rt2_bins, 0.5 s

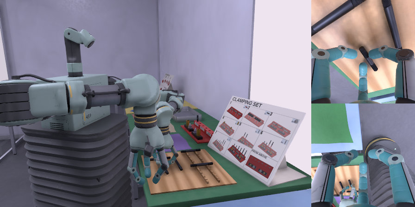R 481 -302 160, 1 0 -100, -100 8 -1, 25, tips 0 -21 147, 18 11 147, -18 10 147. L 410 33 19, 0 0 -100, 85 53 0, 26, tips 0 21 133, 18 -11 133, -18 -11 133. Base. Camera 707 -835 486, -34 92 -20, 94 34 -3

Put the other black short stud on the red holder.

0 128 128 128 128 128 128 209 128 128 128 128 128 128 128 128 128 128 128 119 128 128 128 208 128 128 128 128 128 128 128 128 128 128 128 128
